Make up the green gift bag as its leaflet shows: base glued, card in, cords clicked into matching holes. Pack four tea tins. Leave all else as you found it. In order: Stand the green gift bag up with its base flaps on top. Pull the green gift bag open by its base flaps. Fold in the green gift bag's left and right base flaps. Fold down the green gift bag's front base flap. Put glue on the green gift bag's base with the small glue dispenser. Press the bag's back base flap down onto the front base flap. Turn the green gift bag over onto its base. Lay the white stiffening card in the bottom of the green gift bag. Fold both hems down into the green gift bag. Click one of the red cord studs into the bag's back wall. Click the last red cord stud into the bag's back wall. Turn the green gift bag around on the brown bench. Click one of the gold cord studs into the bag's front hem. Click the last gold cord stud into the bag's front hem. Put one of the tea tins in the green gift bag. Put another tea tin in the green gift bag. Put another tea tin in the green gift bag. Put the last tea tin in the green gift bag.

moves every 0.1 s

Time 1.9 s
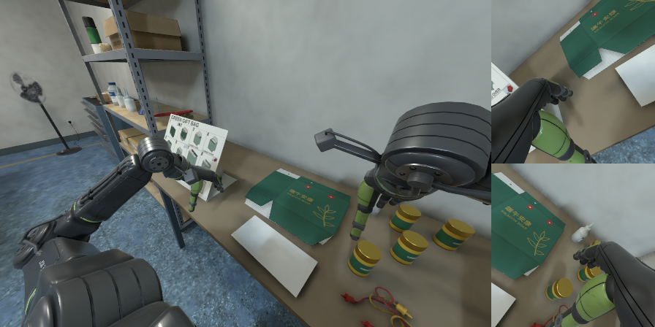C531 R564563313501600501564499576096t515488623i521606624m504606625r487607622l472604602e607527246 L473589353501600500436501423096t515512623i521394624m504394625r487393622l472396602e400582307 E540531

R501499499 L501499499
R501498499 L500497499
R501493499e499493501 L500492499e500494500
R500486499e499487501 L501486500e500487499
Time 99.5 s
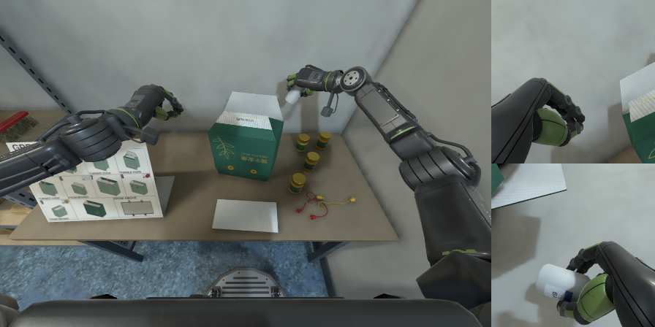C550 R554578414495567574412462528039t515517624i524572625m506570624r490543556l478542551e602568303 L454564359527570566489570430000t515459624i524450625m507451625r490459560l479460555e375556267 E500550

R498546498508498484500
R498545497508498484500
R498547497508498483500
R499545498509498483500
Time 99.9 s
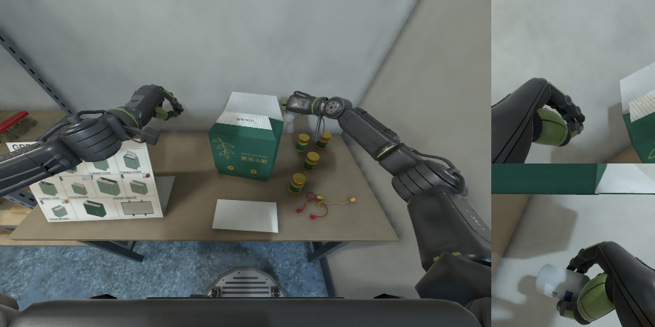C550 R554599414508557582404482522039t516517624i524572625m506571624r490543556l478542551e601575301 L454564359527570566489570430000t515459624i524450625m507451625r490459560l479460555e375556267 E500550

R499545497508498484500
R499540498506498487500
R499537498505499491500e491513500
R500531498503500496500
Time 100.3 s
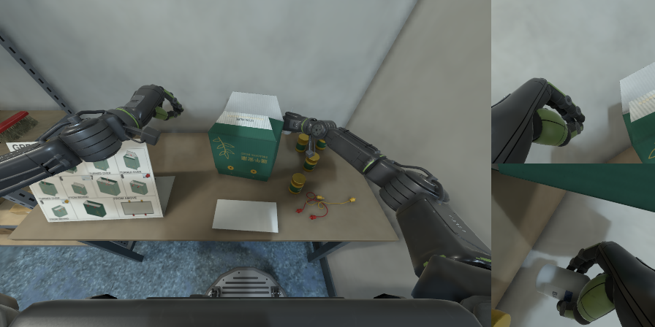C550 R554617414516546587402500519039t516517624i524572625m506571624r490543556l478542551e598583300 L454564359527570566489570430000t515459624i524450625m507451625r490459560l479460555e375556267 E500550

R501528498
R500526498
R499526499
R500526499t502510499m500498500
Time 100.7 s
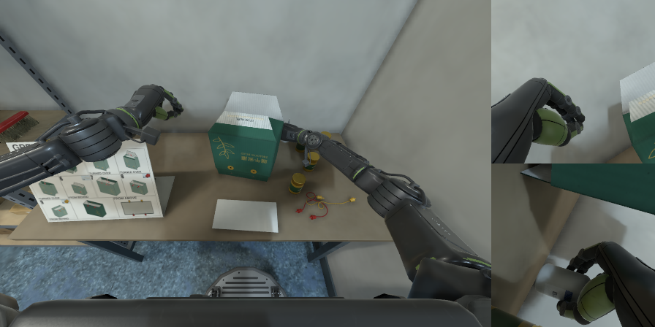C550 R554630414517545587402501519039t516517624i524572625m506571624r490543556l478542551e593589299 L454564359527570566489570430000t515459624i524450625m507451625r490459560l479460555e375556267 E500550

R500524499
R500514498
hold
hold
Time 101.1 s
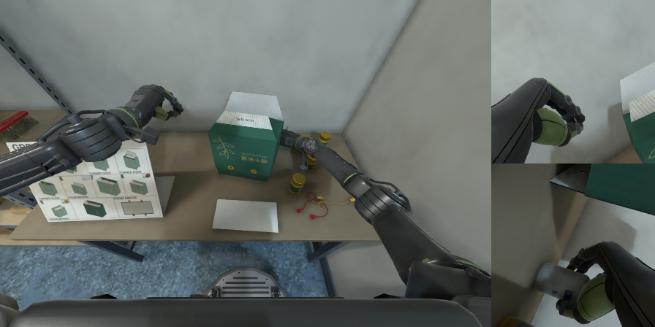C550 R554637414517546587402501519039t517518624i524573625m506571625r490543556l478542551e588595298 L454564359527570566489570430000t515459624i524450625m507451625r490459560l479460555e375556267 E500550

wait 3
Rt500509498i499494499
R499498499
hold
hold
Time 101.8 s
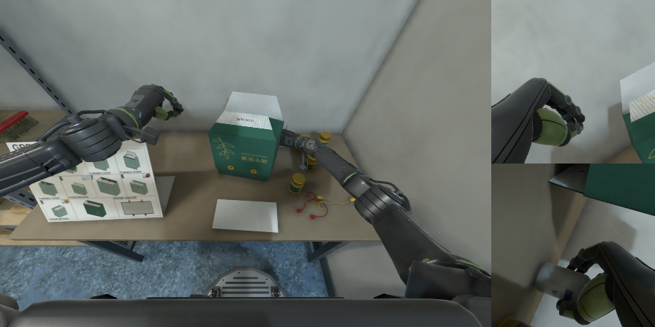C550 R554637414517545587402501519039t517518624i524573625m506571625r490543556l478542551e588594298 L454564359527570566489570430000t515459624i524450625m507451625r490459560l479460555e375556267 E500550

hold
R501499499501499500500
R501501499
R501503498
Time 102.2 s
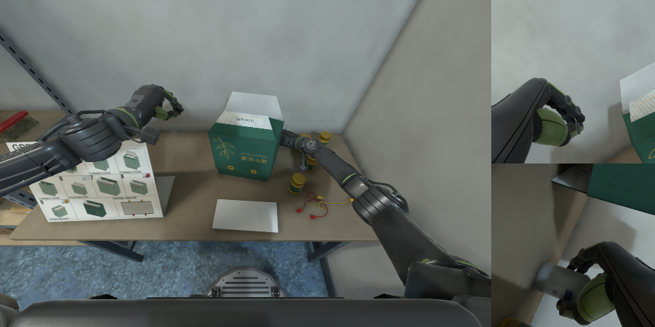C550 R554638414517545588402501518039t517518624i524573625m506571625r490543556l478542551e587595298 L454564359527570566489570430000t515459624i524450625m507451625r490459560l479460555e375556267 E500550

R501503498500500499500t499509499m500497499
R501504498
R501504498
R500498499
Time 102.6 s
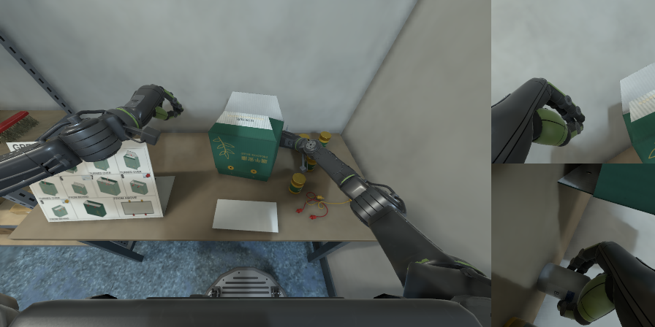C550 R554639414517544588402501518039t515518624i524573625m506571625r490543556l478542551e586596298 L454564359527570566489570430000t515459624i524450625m507451625r490459560l479460555e375556267 E500550

hold
hold
hold
R500498498
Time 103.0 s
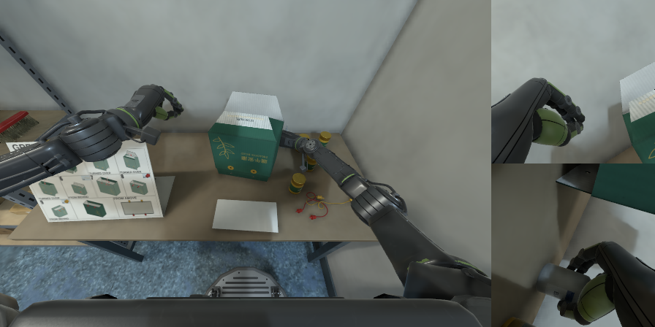C550 R554639414517545588402502518039t515518624i524573625m506571625r490543556l478542551e587596298 L454564359527570566489570430000t515459624i524450625m507451625r490459560l479460555e375556267 E500550

hold
Rt501507499i499495499
Rt500503500i500498500m500499500
Rt500499500i500501500m500501500
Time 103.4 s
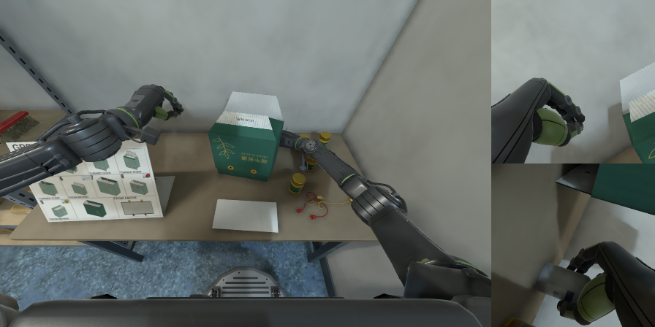C550 R554639414517545588402502518040t515517624i524573625m506571625r490543556l478542551e587596298 L454564359527570566489570430000t515459624i524450625m507451625r490459560l479460555e375556267 E500550

Rt500497500i500503500m500503500
Rt500495500i500505500m500505500
Rt500488500i500513500m500514500r500499502l500500502
Rt500492500i500511500m500512500r500498506l500499503
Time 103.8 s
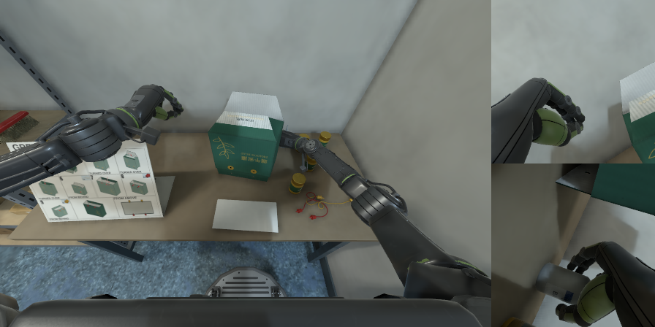C550 R554639414517545588402502518058t515509624i524582626m506581625r490543557l478542552e587596298 L454564359527570566489570430000t515459624i524450625m507451625r490459560l479460555e375556267 E500550

Rt500496500i500507500r500498504l501497504
Rr500498506l501498505
Rr500499505l500500503
Rr500499505l500500503
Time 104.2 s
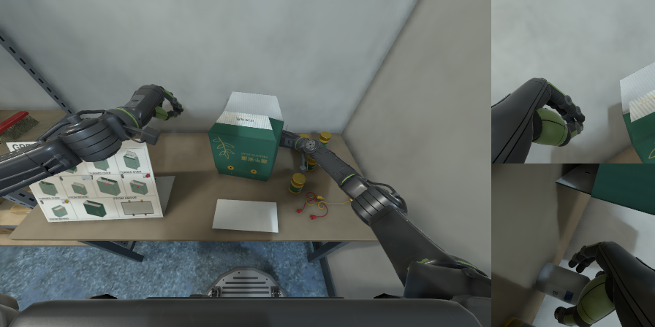C550 R554639414517545588402502518064t515507624i524586626m506586625r490540564l478540557e587596298 L454564359527570566489570430000t515459624i524450625m507451625r490459560l479460555e375556267 E500550

Rr500500502
Rr500500501
Rl501500501
hold
R501498498
R500493493l500500501
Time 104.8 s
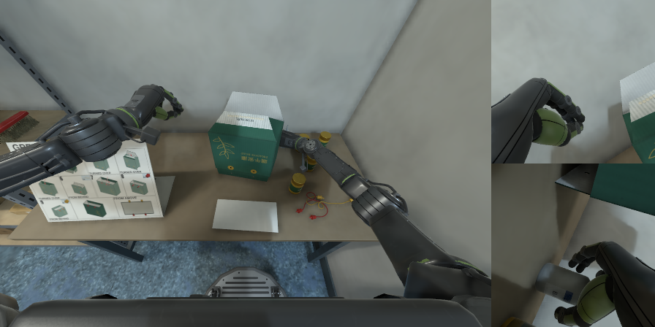C550 R554638414517545588402502518063t515507624i524586626m506586625r490540566l479539559e587596298 L454564359527570566489570430000t515459624i524450625m507451625r490459560l479460555e375556267 E500550

R499487487
R500481485
R501477485
R501473486
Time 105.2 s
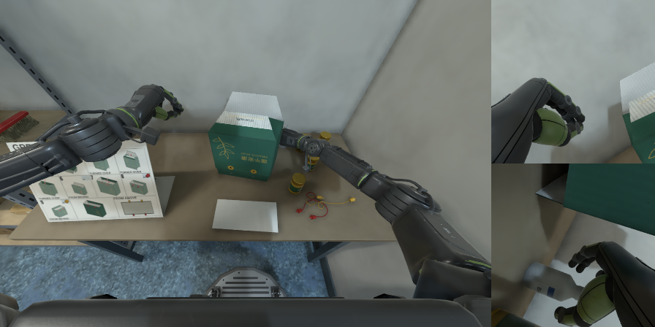C550 R553630408517544588402502518063t515507624i524586626m506586625r490540566l479539560e598589296 L454564359527570566489570430000t515459624i524450625m507451625r490459560l479460555e375556267 E500550

R502469487
R503463488
R504454490
R504450494
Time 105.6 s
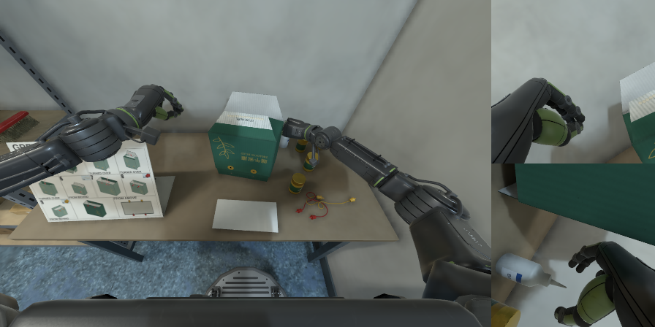C550 R555612404517544588402501518063t515507624i524586626m506586625r490540566l479539560e606586292 L454564359527570566489570430000t515459624i524450625m507451625r490459560l479460555e375556267 E500550

R503450496
R502449498
R500450499
R500450499
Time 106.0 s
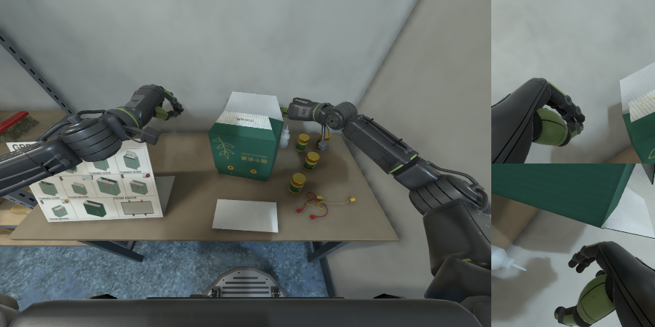C550 R555591403517544588402501518063t515507624i524586626m506586625r490540566l479539560e609578294 L454564359527570566489570430000t515459624i524450625m507451625r490459560l479460555e375556267 E500550

R500450499
R500449499
R501450499
R500450500
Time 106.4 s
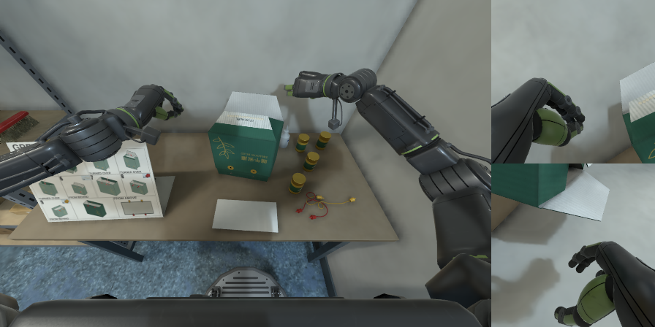C550 R555569403517545588402501518063t515507624i524586626m506586625r490540566l479539560e610568297 L454564359527570566489570430000t515459624i524450625m507451625r490459560l479460555e375556267 E500550

R500452500
R500469499
hold
R501499499
hold
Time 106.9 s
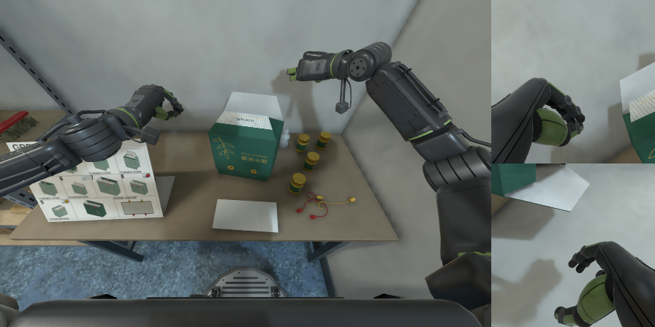C550 R555558403516545588402501518063t515507624i524586626m506586625r490540566l479539560e608563300 L454564359527570566489570430000t515459624i524450625m507451625r490459560l479460555e375556267 E500550

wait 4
R501500498
hold
hold
hold
R500499499
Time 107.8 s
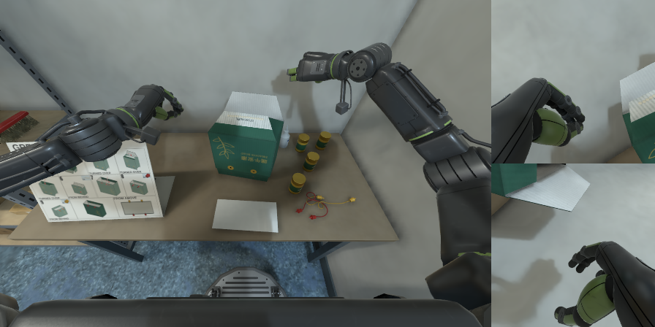C550 R556558403516545588402501518063t515507624i524586626m506586625r490540566l479539560e609563299 L454564359527570566489570430000t515459624i524450625m507451625r490459560l479460555e375556267 E500550

R500500498498501502500
R501504495494503506500
R503507492491504511500
R504510490488506516500
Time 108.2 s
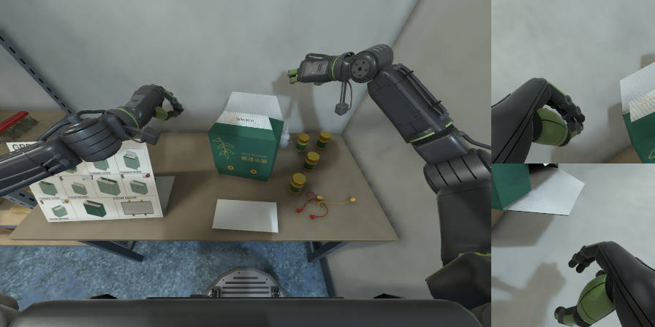C550 R556562401514555582403491523063t515507624i524586626m506586625r490540566l479539560e609563299 L454564359527570566489570430000t515459624i524450625m507451625r490459560l479460555e375556267 E500550

R504512487484508520500e505503495
R503514484480510523500
R503514481477511526500
R502513479475512528500
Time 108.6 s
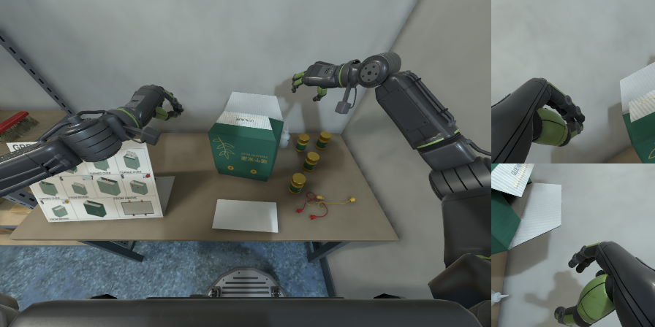C550 R557569393499581559416467544063t515507624i524586626m506586625r490540566l479539560e612566296 L454564359527570566489570430000t515459624i524450625m507451625r490459560l479460555e375556267 E500550

R502512478474513529500
R502509477472515529500
R502507477470515529500
R501505477471515528500
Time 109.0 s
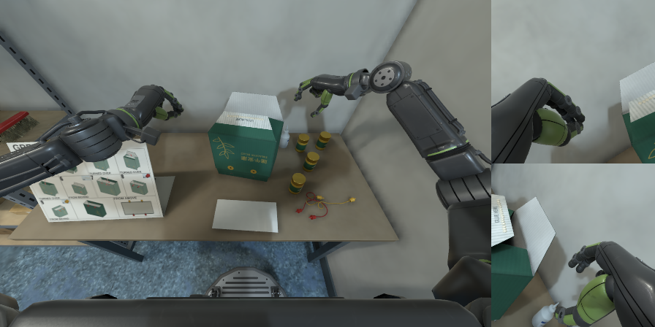C550 R556574382469592524446462575063t515507624i524586626m506586625r490540566l479539560e615569292 L454564359527570566489570430000t515459624i524450625m507451625r490459560l479460555e375556267 E500550

R502502478472515526500
R502500480473514524500
R502499482475512521500
R502498485477511518500e502506495
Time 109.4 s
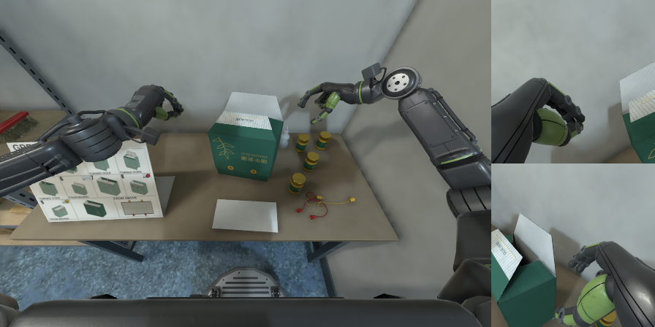C550 R556574373440580499474482595063t515507624i524586626m506586625r490540566l479539560e618571287 L454564359527570566489570430000t515459624i524450625m507451625r490459560l479460555e375556267 E500550

R502497488481509515500
R501497490485507512500
R501497492489505508500
R501497495493503505500
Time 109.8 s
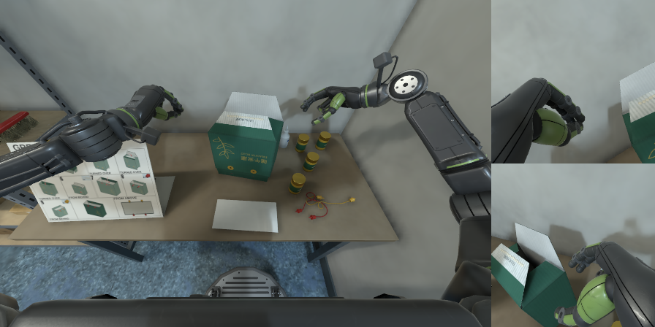C550 R556573369427568490485499599063t515507624i524586626m506586625r490540566l479539560e620572285 L454564359527570566489570430000t515459624i524450625m507451625r490459560l479460555e375556267 E500550

hold
hold
hold
Rt500510500i500491500m500491500 L499501502494504498500t500498500i500501500m499500500r500500501
R500499499500500500500t500504500i500499500m500499500 L498503505488508496500t500506500i501492501m500491501r500500502l500500502
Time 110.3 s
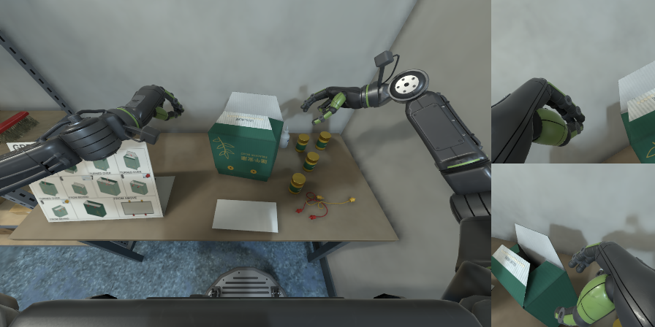C550 R556573369426567489485500599060t515509624i524585626m506584625r490540566l479539560e620572285 L454565360529572563488568427000t515459624i524450625m506451625r490459560l479460555e375556267 E500550

Rt500508500i499497500m500497500r500500498l500500498 L497502506487509495500t500517501i501485502m501485501r500502503l500501504
Ri500495500m500495500r500500501l501500500 L498502506487509495500t500521501i500478500m500482500r500502504l500501504
Ri500495500m500495500r500500501 L498502506486509495500t500517500m500483500
Rt500503500i500495500m500495500r500500501l500500501 L498502506486509495500i499489499m500488500r500500502
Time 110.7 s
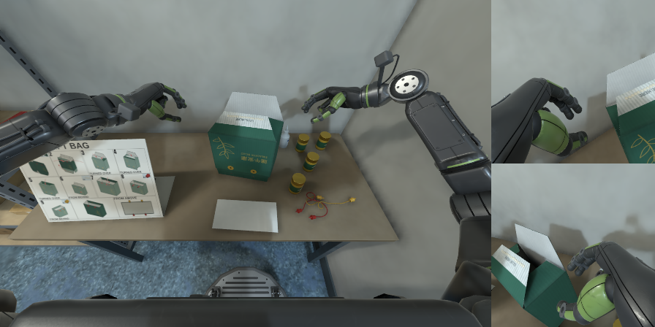C550 R556573369426567489485500599047t515516624i524578626m506578625r490540566l479539559e620572285 L453567362542580542482552417032t515478625i524430626m506432625r490461564l478461559e375552268 E500550

Rt500501500i500499500m500499500 L498502506487509495500m500493500
Rt500506499i500497499m500497499r500500498l500500499 L498503506487509495500r500499501
Rt500501500i500498500m500499500r500501500l501500500 L499504506486509495500
Rt500505500i500496500m500497500r500500499l500500499 L499503506486509495500
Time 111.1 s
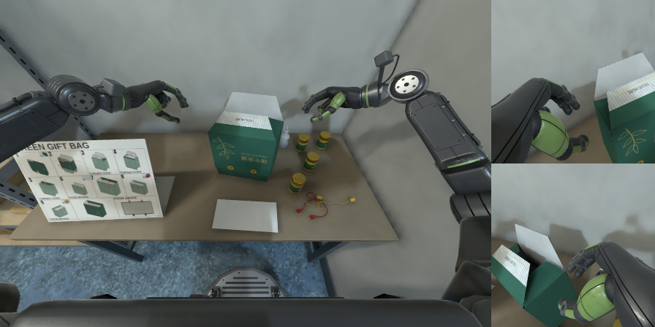C550 R556573369426567489485500599040t515520624i524575625m506575625r490540565l479539559e620572285 L453569365553583518474536411041t515481624i524426626m506425625r490460566l478461559e377550273 E500550

Rt500501500i500499500m500500501r500500501l500500501 L499503506486509495500
Rt500499500 L499504506487509495500
Ri500501500 L500504506487509495500
R500499498 L500504506486509495500
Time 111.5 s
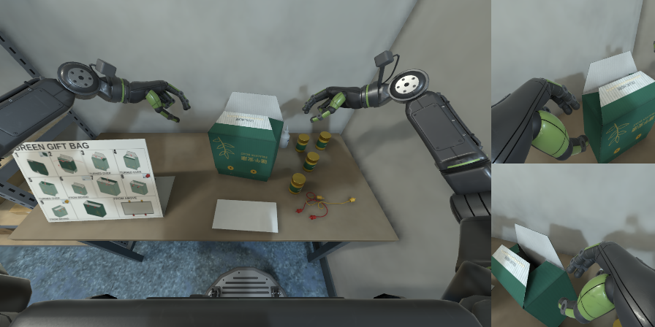C550 R556573369426567489485500599040t515520624i524574625m506575625r490540566l479539560e620572285 L453571367560580493463520409041t515481624i524426626m506425625r490460566l478461559e382552282 E500550

L499504506486509495500
L499504506487509495500
R500499499 L499505507487509495500
L499505506488508496500
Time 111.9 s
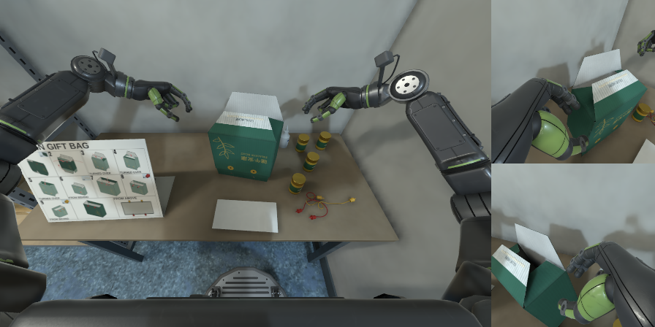C550 R556573369426567489486500599041t515519624i524575625m506575625r490540566l479539560e620572284 L452573370564571469451505413041t515481624i524426626m506425625r490460566l478461559e391554293 E500550

L500502502492505498500
hold
hold
hold
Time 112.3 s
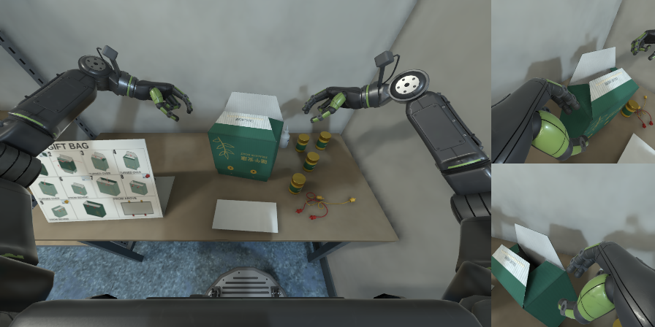C550 R556573369426567489485500599041t515519624i524575625m506575625r490540566l479539560e620572284 L452573370563567461448500415041t515481624i524426626m506425625r490460566l478461559e394554296 E500550

hold
hold
hold
hold
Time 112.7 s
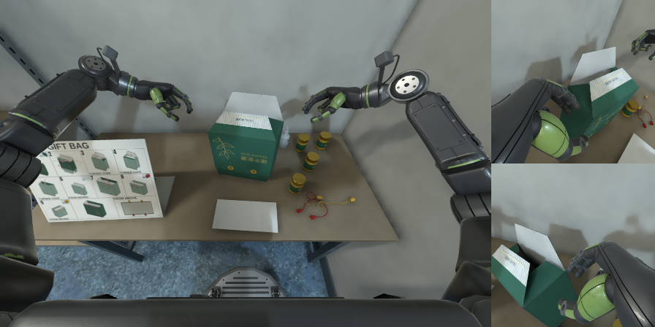C550 R556573369426567489485500599041t515519624i524575625m506575625r490540566l479539560e620572284 L452573370563567461448500415041t515481624i524426626m506425625r490460566l478461559e394554296 E500550

R495519500 L505519497e500506500
R489539502 L510539496e500515499
R486547504 L513547495500501499500e502522499
R485542505 L513542494501501499500e502520499
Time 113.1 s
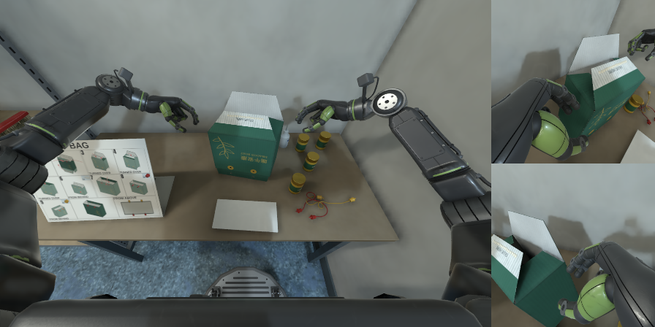C550 R552586370426567489485500599041t515519624i524575625m506575625r490540566l479539560e618578284 L456587369563567460447500415041t515481624i524426626m506425625r490460566l478461559e394560296 E500550

R485531504 L513530494
R486518503 L513517494
R489509502 L512509494
R489506501 L511506495
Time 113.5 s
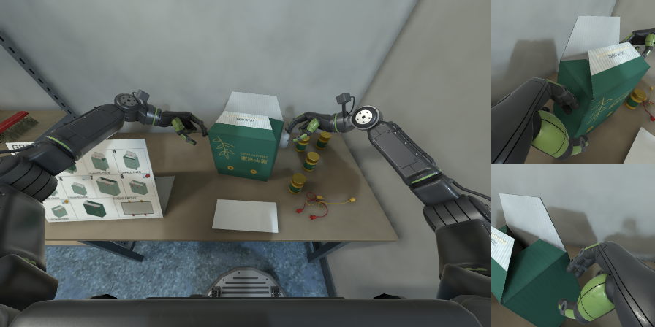C550 R546597372426567489485500599041t515519624i524575625m506575625r490540566l479539560e615583285 L462597367563567461447501415041t515481624i524426626m506425625r490460566l478461559e394564295 E500550

R492502501 L508502498
R494500500 L507500499
R495498498 L505499500
R495498498 L505498499
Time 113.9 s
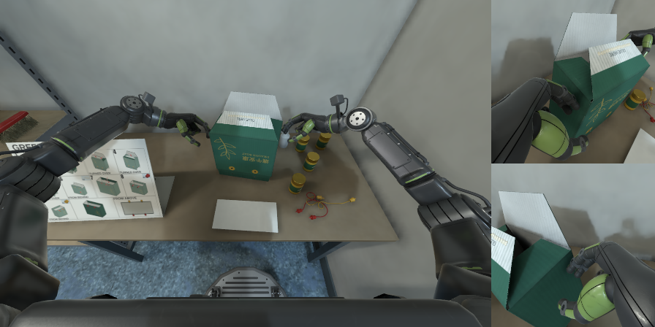C550 R543598373426567489486500599041t515519624i524574625m506575625r490540566l479539560e613584286 L465598367563567461447500415041t515481624i524426626m506425625r490460566l478461559e395565295 E500550

R497499498 L503498499
hold
Li500498500
hold
hold
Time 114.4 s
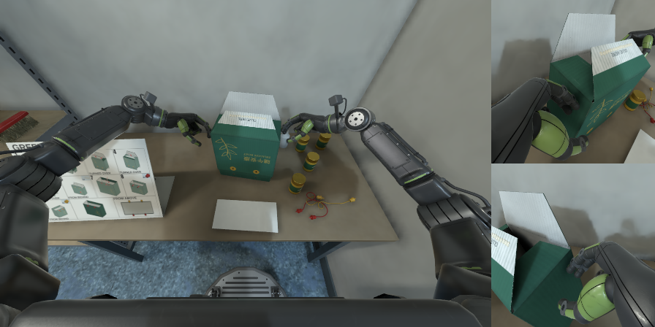C550 R543598373426567489485500599041t515519624i524574625m506575625r490540566l479539560e613584286 L465598367563567461447501415041t515481624i523426625m506425625r490460566l478461559e395565295 E500550

R510479502500499500500t500505500i500495500m500495500 L492480496500499500500
R518459504500499499500 L485463493500497501500
R513457503502502494500i500495500m500495500 L489465493504494504500
R503468502503506489500t500504500i500495500m500494500 L499479493508492506500i500501500e485482486
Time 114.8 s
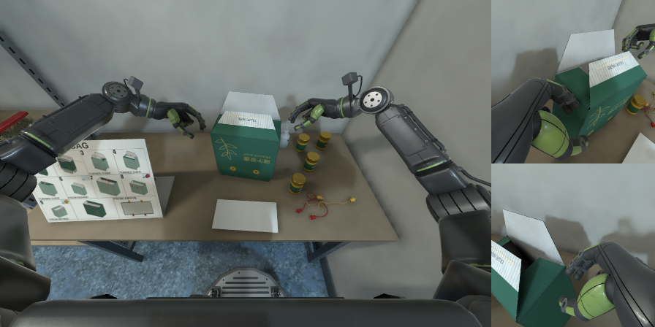C550 R548584374430571491487499599031t515524624i524569625m506570626r490540566l479539560e615578288 L461586365563571468453502412041t515481624i523425626m506425625r490460566l478461559e390560291 E500550

R498472503504508486500i500495500m500495500 L503486494511491507500
R495474504504509485500t500503500i500495500m500494500 L504488494512491508500
R492475503504510485500t500503500i500495500m500494500 L506489494512491509500
R492475503505510485500t500504500i500495500m500494500 L507489494512491509500
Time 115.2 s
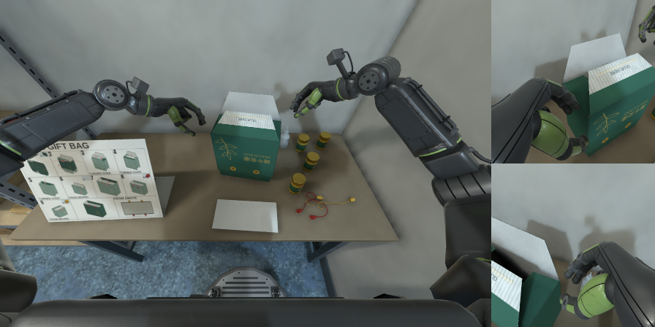C550 R546573377448585505501495600020t515527624i524563626m506562626r490540566l479539560e614568293 L463582364556582490464513407041t515481624i523426626m506425625r490460566l478461559e385553285 E500550

R492476503505510485500t500504500i500495500m500494500 L508489494511491508500
R492476504504510484500t500504500i500495500m500494500 L508489494512491508500
R490479504504510484500t500504500i500494500m500494500 L508490494512491508500
R487482505505509485500t500504500i500494500m500494500 L508492494512491508500
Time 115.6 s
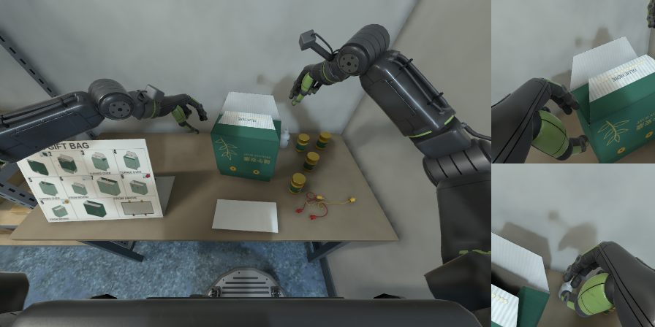C550 R543564379470594517514486598009t515532624i524557626m506555626r490540566l479539560e607560301 L467578362545588512475525407041t515481624i523426626m506425625r490460566l478461559e382547282 E500550

R477485510506507489500t500504500i500494500m500494500 L509493494512490508500
R467488516506504493500t500504500i500495499 L512494494511491508500
R459496520506502496500t500504500 L521497492508493505500e511499515
R455502522507500498500t500505500i500498500 L532502490505496503500e515500521
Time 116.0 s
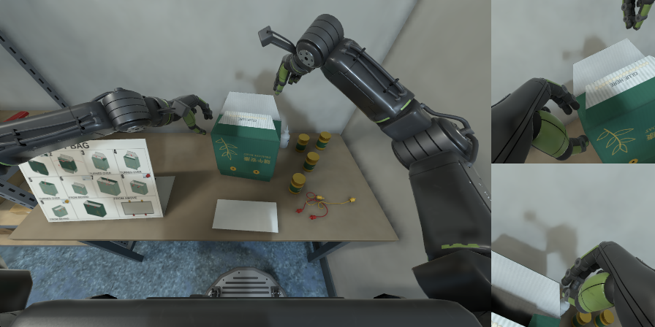C550 R528561388481594527518476595000t515537624i524551625m506550626r490540566l479539560e593555311 L474577360535589529483536408041t515481624i523426626m506425625r490460566l478461559e385546285 E500550

R454505522507500499500t500505500e461498516 L540508489e521503527
R458504520506500499500t500505500e463498512 L541512489
R474501512505500500500t500501499m500500499e476500507 L526508493501500500500
R492501502502500500500t500505498i499497498m500497498r500500498l500500498e492502502 L509503496
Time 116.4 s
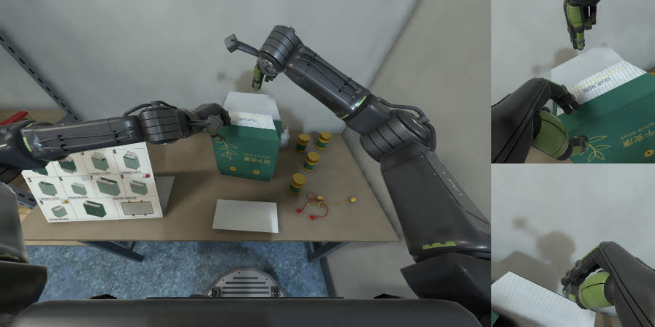C550 R513562395482592534518469593000t515540624i524551626m506551625r490540566l479539560e578553315 L487581357534589530483537409041t515481624i523426626m506425625r490460566l478461559e393548295 E500550

Rt500506498i499496498r500500497e500500500
R501498498t500507498r500500497l501500497
Rt500504499i499498499m500499499r500500497l501500497
Rt500503499i499498500r500500497
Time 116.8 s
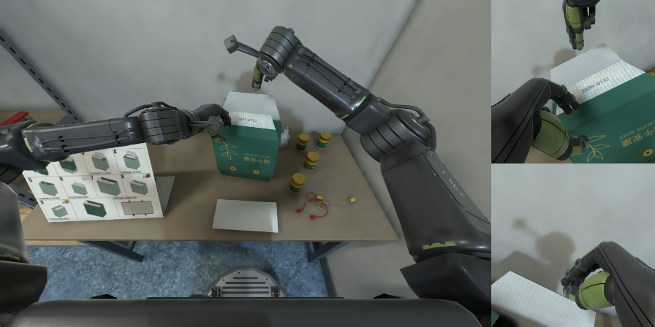C550 R513563395482592534517469593000t515541624i524550625m507550625r490540562l479539556e578554316 L487581357534589531483538409041t515481624i523426626m506425625r490460566l478461559e393548295 E500550

Rr500501498l500501498
hold
L501499499
hold
hold
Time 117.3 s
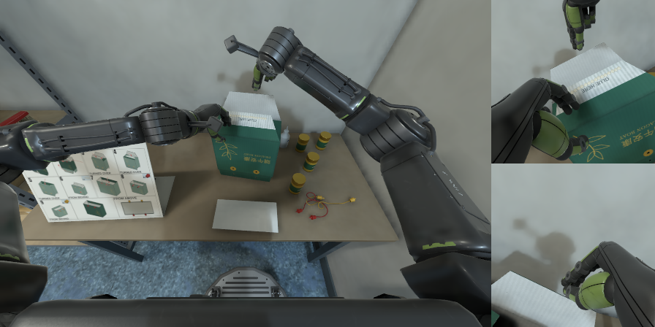C550 R513563395482592534517469594000t515541624i524550626m507550625r490541561l479540555e578554316 L487581357534589530483538409041t515481624i523426626m506425625r490460566l478461559e393548295 E500550

R500498497 L503500498
R498499497500500501500 L505502497
R498502501 L504506500
R498507503 L503511505
